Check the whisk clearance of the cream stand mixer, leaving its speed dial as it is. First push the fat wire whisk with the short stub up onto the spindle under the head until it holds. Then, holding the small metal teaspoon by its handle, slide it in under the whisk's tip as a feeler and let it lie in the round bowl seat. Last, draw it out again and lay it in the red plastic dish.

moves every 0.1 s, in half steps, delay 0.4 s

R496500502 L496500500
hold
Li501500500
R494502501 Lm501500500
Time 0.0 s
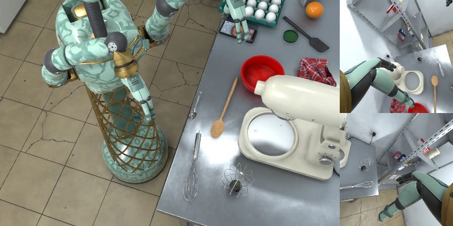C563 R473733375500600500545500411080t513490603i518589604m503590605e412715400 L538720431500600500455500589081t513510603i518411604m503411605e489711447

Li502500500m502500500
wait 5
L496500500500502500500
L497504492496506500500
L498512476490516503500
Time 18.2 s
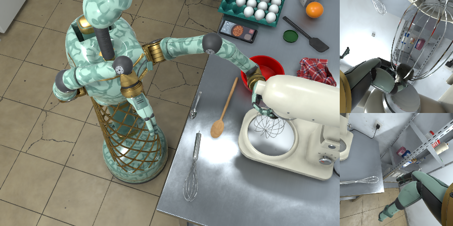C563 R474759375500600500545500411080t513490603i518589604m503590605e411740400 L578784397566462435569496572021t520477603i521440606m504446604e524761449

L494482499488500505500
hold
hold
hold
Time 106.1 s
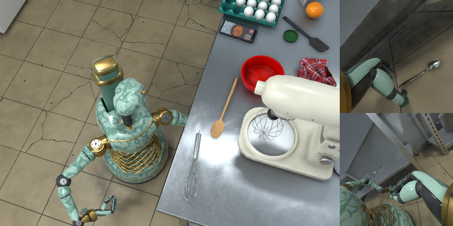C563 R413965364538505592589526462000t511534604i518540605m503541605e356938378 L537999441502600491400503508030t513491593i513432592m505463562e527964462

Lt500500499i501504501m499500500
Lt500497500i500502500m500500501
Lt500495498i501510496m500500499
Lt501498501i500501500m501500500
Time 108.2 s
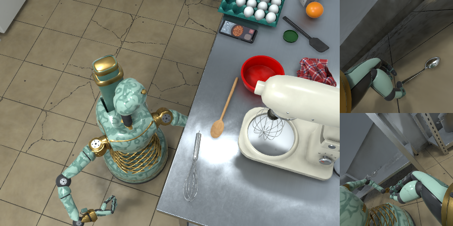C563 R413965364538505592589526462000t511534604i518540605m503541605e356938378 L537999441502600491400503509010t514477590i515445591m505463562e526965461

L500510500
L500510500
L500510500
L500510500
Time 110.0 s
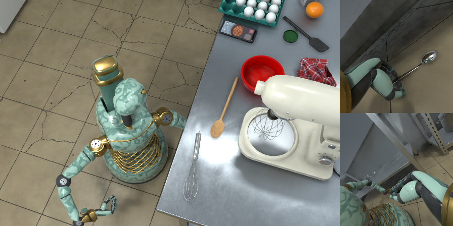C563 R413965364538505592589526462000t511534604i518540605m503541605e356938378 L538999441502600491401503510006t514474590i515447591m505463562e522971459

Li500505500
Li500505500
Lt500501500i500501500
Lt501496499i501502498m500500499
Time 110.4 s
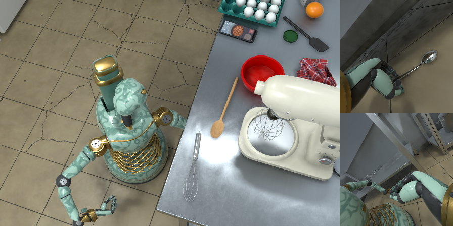C563 R413965364538505592589526462000t511534604i518540605m503541605e356938378 L538999441502600491401503510002t514472590i515451591m505463562e522971459

Lt500496500i500502499m499500500
Lt500496500
Lt500499500i500500501
Lt501497498i501503498m501500499
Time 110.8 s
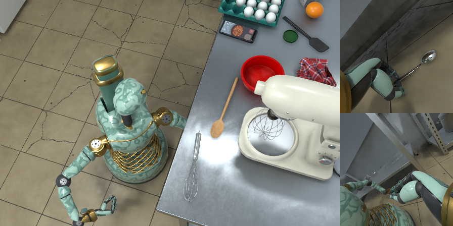C563 R413965364538505592589526462000t511534604i518540605m503541605e356938378 L538999441502600491401503510003t514475590i516455592m505463562e522971459

Lt501494497i501505496m501500497
Lt501493496i501507495
Lt501493497m500500497
Lt501491497i502508496m500500497
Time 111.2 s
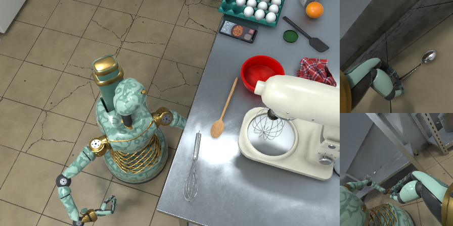C563 R413965364538505592589526462000t511534604i518540605m503541605e356938378 L538999441502600491401503510000t514473591i516456592m505464562e522971459

hold
Lt500491496m500500497
Lm499503500
Lm499501503
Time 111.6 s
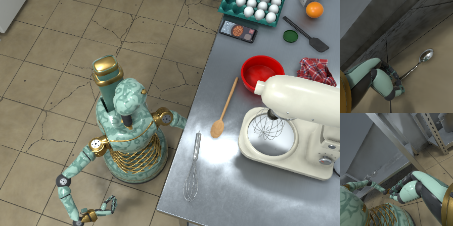C563 R413965364538505592589526462000t511534604i518540605m503541605e356938378 L538999441502600491401503510000t515473590i516456591m506463559e522971459

hold
Lm500500504
hold
Lm500501502
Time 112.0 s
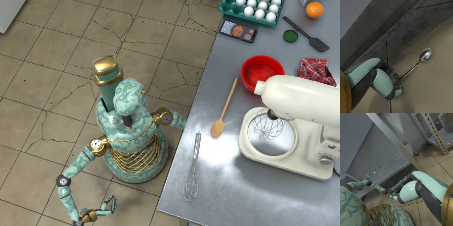C563 R413965364538505592589526462000t511534604i518540605m503541605e356938378 L538999441502600491401503510000t515473591i516456592m505464556e522971459

Lm500501502
hold
hold
hold
hold
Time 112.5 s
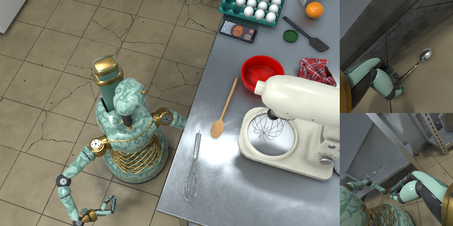C563 R413965364538505592589526462000t511534604i518540605m503541605e356938378 L538999441502600491401503510000t515472591i516456592m505467562e522971459

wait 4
L500498500
L500496500
Ri501502500 L500492500
L500488500
L500486500
L500484500
L500486500
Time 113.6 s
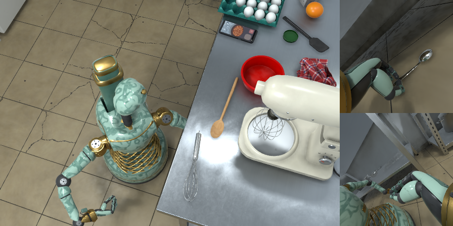C563 R413965364538505592589526462000t511534604i518540605m503541605e356938378 L538999441502600491401503510000t515473591i516456592m505467562e523970459

L500488500
hold
hold
hold
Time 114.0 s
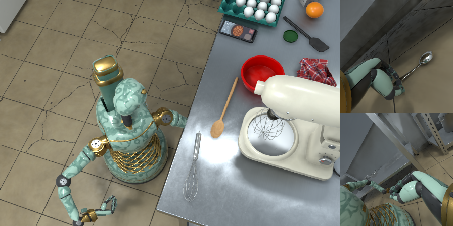C563 R413965364538505592589526462000t511534604i519540605m503541605e356938378 L538999441502600491401503510000t515473591i516456592m505467562e525967460

Ri500501500 L498498500
L496496498
L491492495
L487488491
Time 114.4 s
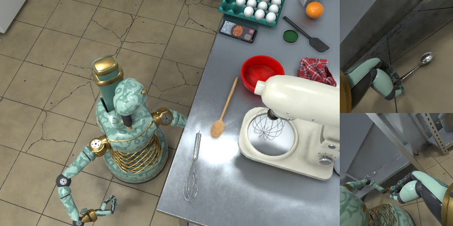C563 R413965364538505592589526462000t511534604i519540605m503541605e356938378 L538999441502600491401503510000t515473591i516456592m505467562e525967460

L483486488500502502500e504492504
L477484486e504492502
L470482481502502502500e501496494
L467484473
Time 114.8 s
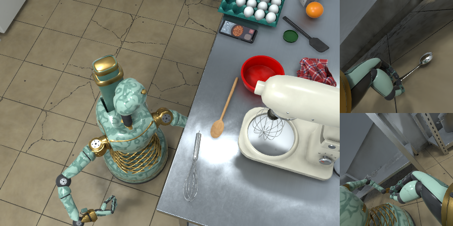C563 R413965364538505592589526462000t511534604i518540605m503541605e356938378 L536999439502600491401503510000t515473591i516456592m505467562e526966460

L463486467502502504500
L458490462502502504500
L454494456502502504500
L449496453503504506500
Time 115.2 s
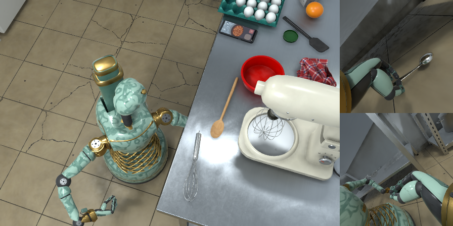C563 R413965364538505592589526462000t511534604i518540605m503541605e356937378 L530999435501600493401502511000t515472591i516456592m505467562e526965459

L447496449503504506500
L447498447505504506500
L447500449505504506500e474518460
L447500447503504506500e470518463
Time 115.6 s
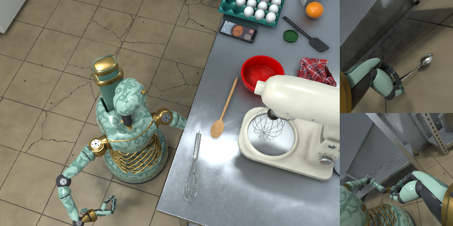C563 R413965364538505592589526462000t511534604i518540605m503541605e356937378 L519999426498600495401498513000t515472591i516456592m505467562e524966452

L445498449503504506500
L445498449503504506500
L445498451503502506500
L443498453503502506500
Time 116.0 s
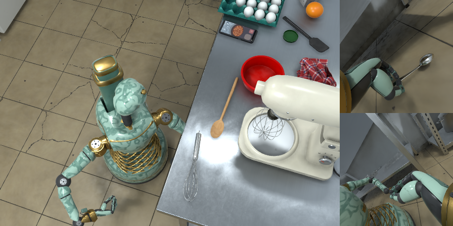C563 R413965364538505592589526462000t511534604i518540605m503541605e356938378 L507999415494600499401494516000t515472591i516456592m505467562e518970443

L441496454503504506500
L439496456502504504500
L438496458502504504500
L438496460503504506500e447512473
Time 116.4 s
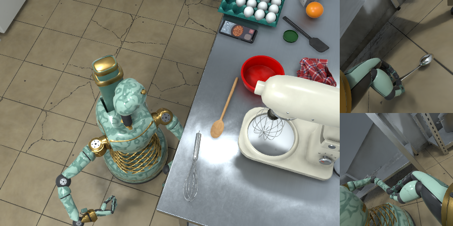C563 R413965363538505592589526462000t511534604i518540605m503541605e356937378 L495999404490599502402490517000t515472591i516456592m505467562e510972433

L438496460503502506500e443510475
L438496460503502506500e439506476
L442496461502504504500
L446496465502504504500
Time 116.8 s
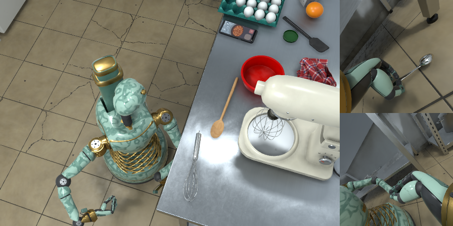C563 R413965363538505592589526462000t511534604i518540605m503541605e356937378 L481999394487599505403486520000t515472591i516456592m505467562e499974426

L455496472
Rt501503499 L466498479500502504500
L477498486
L485498489
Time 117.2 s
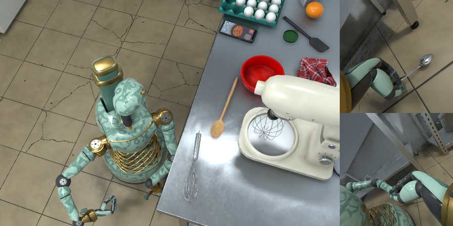C563 R413965363538505592589526462000t511534604i518540605m503541605e356937378 L468999386484598509404483521000t515472591i516456592m505467562e485974421

hold
hold
hold
hold
